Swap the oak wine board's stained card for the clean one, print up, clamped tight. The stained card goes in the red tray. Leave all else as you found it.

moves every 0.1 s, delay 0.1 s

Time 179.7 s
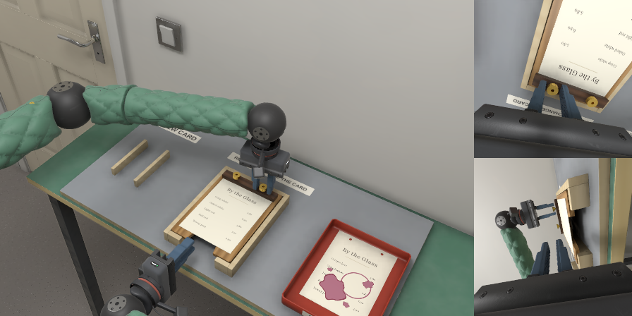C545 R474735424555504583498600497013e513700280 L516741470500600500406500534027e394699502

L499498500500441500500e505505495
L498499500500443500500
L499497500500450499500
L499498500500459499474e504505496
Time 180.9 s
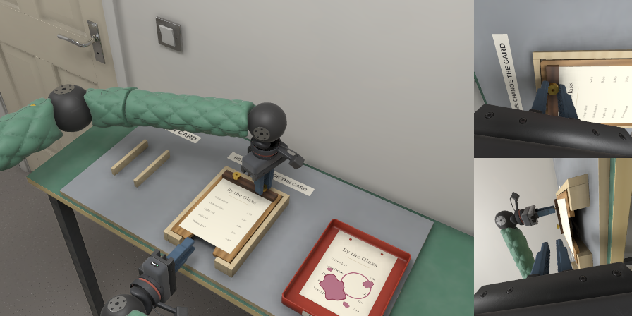C545 R474735424555504583498600497013e513699280 L516741470500600500421500438019e394701502

L499498500500558500500
L499498500500558500500e506501495
L498498500500558500500
L498498500500559500500e504500496
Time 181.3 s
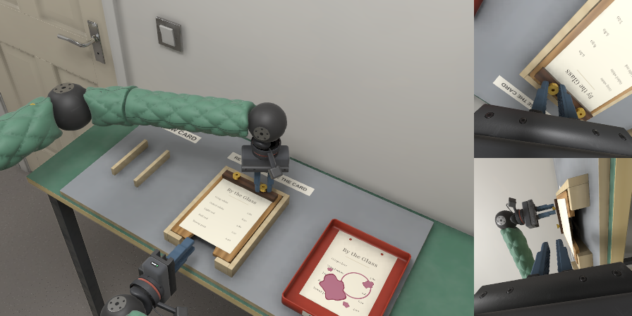C545 R474735424555504583498600497013e513700280 L516741470500600500401500512019e394700502

L498499500500560500500
L498498500500559500500e507500495
L498498500500560500500
L499498500500559500500e506501495
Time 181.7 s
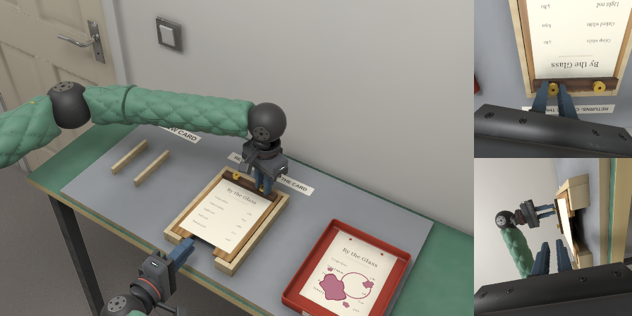C545 R474735424555504583498600497013e513699280 L516741470500600500443500582019e394699502

L499499500500559500500
L498499500500559500500e507500495
L498499500500560500500
L498498500500558500500e504501496
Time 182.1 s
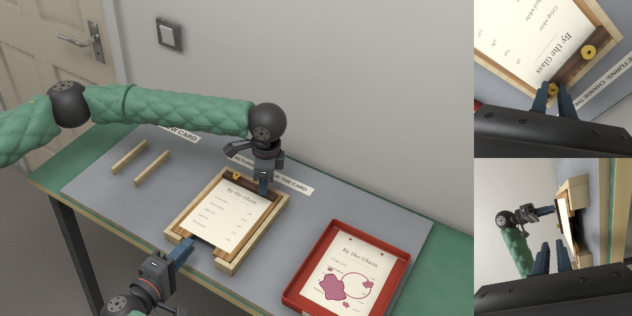C545 R474735424555504583498600497013e513700280 L516741470500600500512500599019e394698502

L498498500500559500500
L498499500500558500500e507501495
L499498500500560500500
L499498500500560500500e506500495
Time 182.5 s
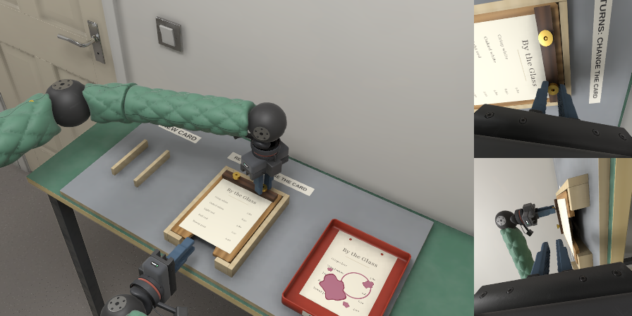C545 R474735424555504583498600497013e513700280 L516741470500600500587500550019e394697503

L499498500500560500500
L498499500500559500500
L498498500500560500500e505502496
L498498500500558500500
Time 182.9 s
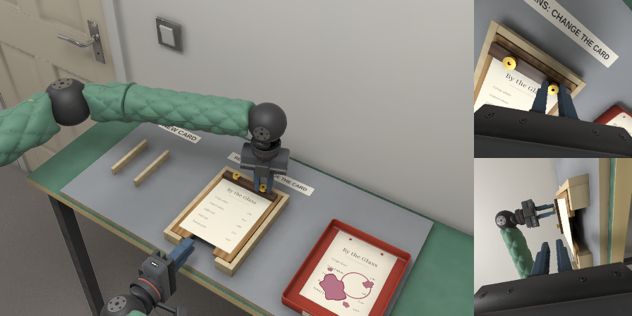C545 R474735424555504583498600497013e513700280 L516741470500600500598500478019e394697502

L498498500500560500500e505501496
L499498500500557500500
L499498500500551500500e507502495
L498498500500540500510
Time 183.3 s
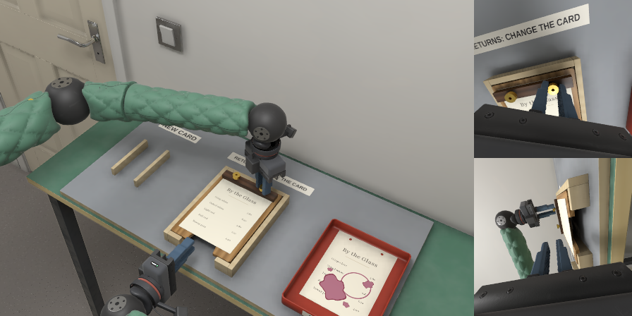C545 R474735424555504583498600497013e513699280 L516741470500600500540500408019e394696503

L498498500500524500508
hold
hold
hold
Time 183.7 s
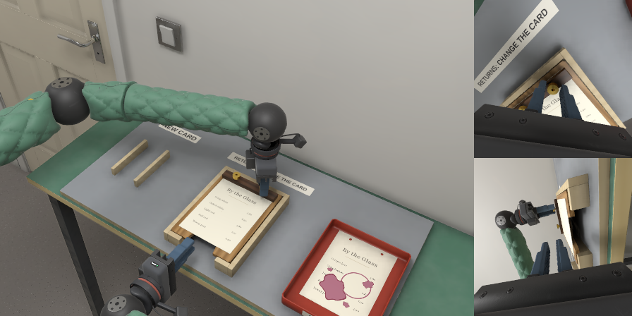C545 R474735424555504583498600497013e513699280 L516741470500600500503500400027e394696503

hold
L499499500500485500500
L499499500500469500500e505503496
L498499500500455500500
L498498500500447499500e505503497
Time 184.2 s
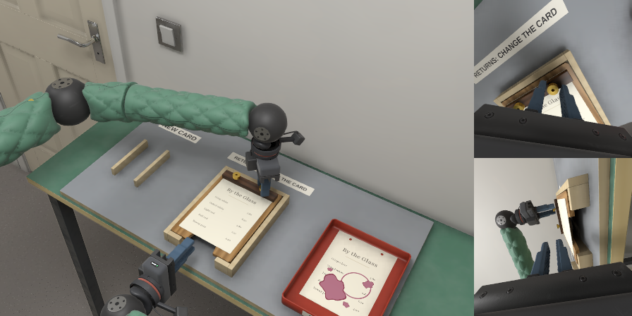C545 R474735424555504583498600497013e513699280 L516741470500600500517500401027e394696502

L498499500500441500500
L499498500500440500500e506503495
L499498500500441500500
L499498500500441500500
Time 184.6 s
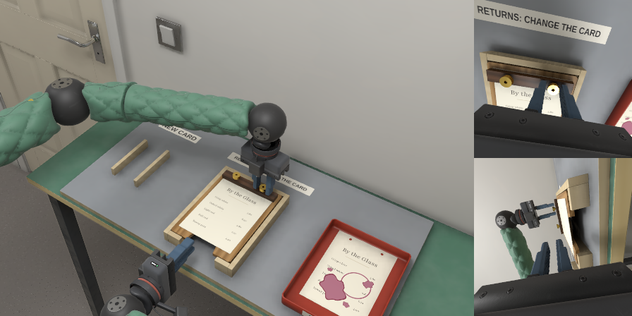C545 R474735424555504583498600497013e513700280 L516742470500600500586500448027e394696502

L498499500500441500500e507504495
L498498500500442500500
L498497500500442500500
L499498500500440500500e505507495
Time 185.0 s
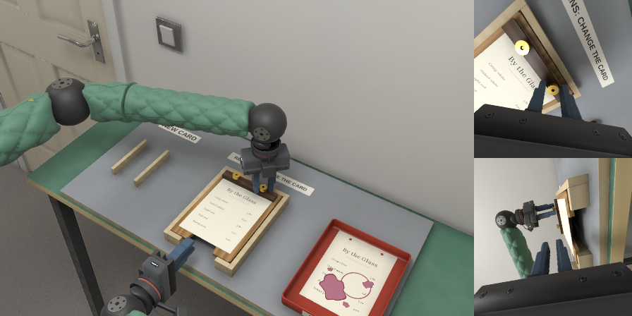C545 R474735424555504583498600497013e513699280 L516741470500600500596500528027e394696503

L499499500500441500500
L498499500500441500500e507504495
L498499500500440500500
L498498501500442500500e507503495
